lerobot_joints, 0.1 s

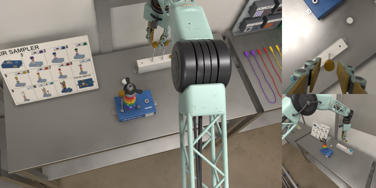R joints 9 57 60 0 63 36, 1021 -165 1102, -1 0 -100, 71 71 0, 41. Torso joints 265. Base. Camera 318 148 2151, 39 -15 -91, -25 -97 5
{"j1.pos": 9.5, "j2.pos": 56.5, "j3.pos": 60.5, "j4.pos": 0.0, "j5.pos": 63.3, "j6.pos": 35.5, "grip.pos": 23, "t1.pos": 264.8, "forward.pos": 0.0, "left.pos": 0.0, "turn_left.pos": 0.0}

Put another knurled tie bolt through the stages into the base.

{"j1.pos": 9.5, "j2.pos": 56.6, "j3.pos": 61.0, "j4.pos": 0.0, "j5.pos": 62.5, "j6.pos": 35.5, "grip.pos": 23, "t1.pos": 264.8, "forward.pos": 0.0, "left.pos": 0.2, "turn_left.pos": 0.0}
